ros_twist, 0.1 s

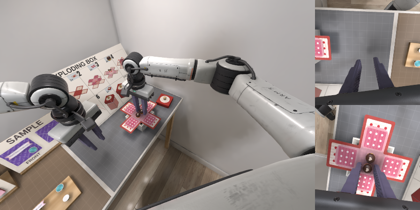R 525 -44 68, 0 0 -100, 69 72 0, 33. L 392 151 99, 0 0 -100, -78 62 0, 33. Base. Head -16 48. Camera 146 -22 524, 64 -18 -74, -28 -96 0

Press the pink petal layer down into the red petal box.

right_twist: {linear: {x: 0.000, y: 0.000, z: 0.000}, angular: {x: -0.01, y: 0.02, z: -0.22}}
right_gripper: {position: 0.038}
left_twist: {linear: {x: 0.000, y: 0.000, z: 0.000}, angular: {x: 0.00, y: 0.00, z: 0.00}}
left_gripper: {position: 0.033}
cmd_vel: {linear: {x: 0.000, y: 0.000}, angular: {z: 0.00}}
head: {pan: 0.00, tilt: 0.00}
